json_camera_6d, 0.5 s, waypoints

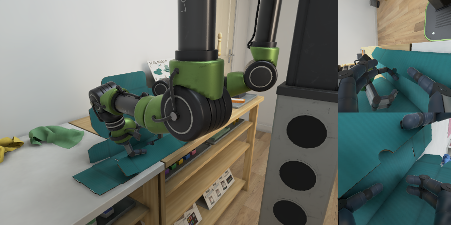R -110 120 919, -61 79 -2, -67 -53 -52, 43, tips 0 -31 130, 12 29 131, -12 29 131. L -75 103 820, 62 38 68, -42 90 -12, 62, tips 0 36 144, 12 -43 145, -12 -43 145. Base. Camera 436, -1 -95 -32
{"right": {"position": [-0.110, 0.120, 0.919], "rotation": [0.422, 0.310, -0.852, -0.669, -0.528, -0.523], "gripper": 0.043, "thumb": [0.000, -0.031, 0.130], "index": [0.012, 0.029, 0.131], "middle": [-0.012, 0.029, 0.131]}, "left": {"position": [-0.075, 0.103, 0.820], "rotation": [0.659, 0.214, -0.721, -0.421, 0.899, -0.118], "gripper": 0.062, "thumb": [0.000, 0.036, 0.144], "index": [0.012, -0.043, 0.145], "middle": [-0.012, -0.043, 0.145]}, "base": [0.000, 0.000, 0.000]}

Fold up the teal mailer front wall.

{"right": {"position": [-0.107, 0.131, 0.920], "rotation": [0.416, 0.294, -0.861, -0.671, -0.540, -0.508], "gripper": 0.056, "thumb": [0.000, -0.044, 0.134], "index": [0.012, 0.029, 0.131], "middle": [-0.012, 0.029, 0.131]}, "left": {"position": [-0.079, 0.108, 0.824], "rotation": [0.650, 0.235, -0.723, -0.422, 0.902, -0.086], "gripper": 0.102, "thumb": [0.000, 0.076, 0.139], "index": [0.012, -0.043, 0.145], "middle": [-0.012, -0.043, 0.145]}, "base": [0.000, 0.000, 0.000]}
